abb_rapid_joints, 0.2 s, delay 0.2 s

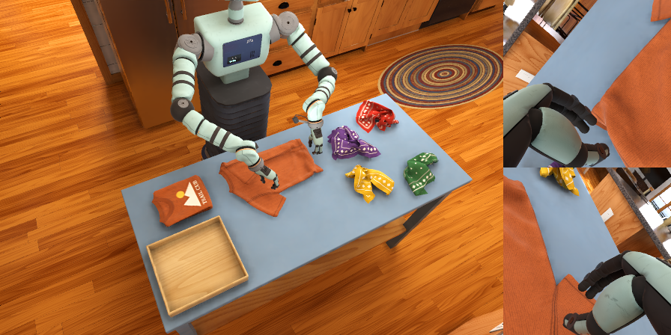R joints 76 44 -79 70 93 -42 18, 621 -126 917, 3 3 -100, 80 60 4, 30, tips 13 18 105, 18 60 106, 4 61 106. L joints 52 34 -41 93 67 -104 82, 545 132 926, -12 0 -99, -99 0 12, 24, tips 13 -21 104, 18 -58 105, 3 -58 105. Torso joints 282. Base. Camera 1234 -540 2098, -50 27 -82, 44 90 3
T_ROB_R: MoveAbsJ [76.0,44.3,-79.2,70.3,93.0,-41.6,18.1], vmax, fine, tool0;
T_ROB_R: g_MoveTo 29.9;
T_ROB_R: Set_thumb [12.6,18.1,104.6];
T_ROB_R: Set_index [17.6,60.4,105.7];
T_ROB_R: Set_middle [3.7,60.7,105.7];
T_ROB_L: MoveAbsJ [52.5,33.8,-40.6,93.1,66.8,-103.8,82.2], vmax, fine, tool0;
T_ROB_L: g_MoveTo 24.2;
T_ROB_L: Set_thumb [12.8,-21.1,104.3];
T_ROB_L: Set_index [17.7,-58.0,105.2];
T_ROB_L: Set_middle [3.5,-57.8,105.1];
Set_torso [282.5];
Set_base [0.0,0.0,0.0];

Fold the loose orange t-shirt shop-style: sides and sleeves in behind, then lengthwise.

T_ROB_R: MoveAbsJ [76.4,45.9,-79.8,73.7,90.6,-41.4,21.3], vmax, fine, tool0;
T_ROB_R: g_MoveTo 29.5;
T_ROB_R: Set_thumb [12.8,18.3,105.0];
T_ROB_R: Set_middle [3.7,60.6,105.7];
T_ROB_L: MoveAbsJ [51.9,34.6,-40.4,95.7,67.3,-105.3,83.9], vmax, fine, tool0;
T_ROB_L: Set_thumb [12.7,-20.8,104.4];
T_ROB_L: Set_index [17.7,-58.1,105.1];
T_ROB_L: Set_middle [3.5,-57.8,105.2];
Set_base [61.9,-6.5,0.0];
